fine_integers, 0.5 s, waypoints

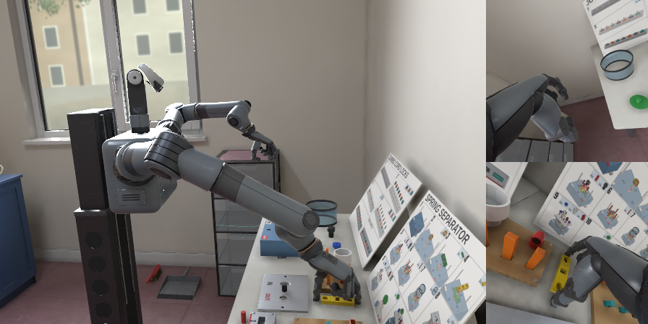R 638 -396 14, 1 0 -100, 96 -27 1, 58, tips 16 -5 123, 28 96 125, 6 44 75, -13 40 66. L 461 332 215, 1 1 -100, -96 -28 -1, 23, tips 18 -19 108, 26 -73 109, 6 -44 75, -13 -40 66. Base. Camera 479 -1294 573, -7 97 -22, 100 6 -5
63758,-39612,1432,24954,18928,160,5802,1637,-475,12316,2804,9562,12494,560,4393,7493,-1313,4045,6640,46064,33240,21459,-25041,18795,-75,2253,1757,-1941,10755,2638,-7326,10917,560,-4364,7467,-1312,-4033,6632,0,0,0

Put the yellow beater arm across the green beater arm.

63831,-39690,1265,24902,18824,133,3865,1711,686,12490,2773,8435,12569,560,4393,7193,-1313,4045,6439,46243,33114,21424,-25042,18797,-59,2283,1749,-1936,10755,2659,-7354,10912,560,-4366,7416,-1318,-4032,6642,-2,1,3
